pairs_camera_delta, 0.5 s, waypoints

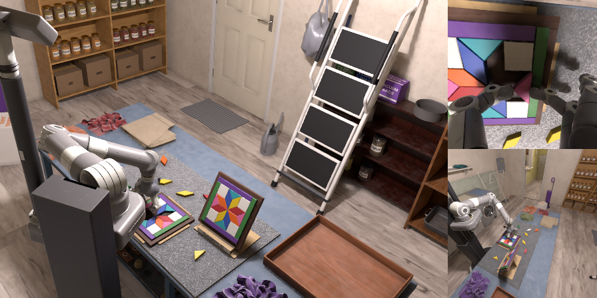R -357 269 2018, -10 79 60, -69 -50 53, 27, tips 0 -28 158, 30 113 166, 0 22 160, -30 112 166. Base. Camera 1435, 6 -82 -57

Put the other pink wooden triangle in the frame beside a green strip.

position x=-2 y=+5 z=+3 grip=-3 thumb thumb_x=+0 thumb_y=+1 thumb_z=+0 index index_x=+0 index_y=+1 index_z=-1 middle middle_x=+0 middle_y=-2 middle_z=-1 ring ring_x=+0 ring_y=+1 ring_z=-1
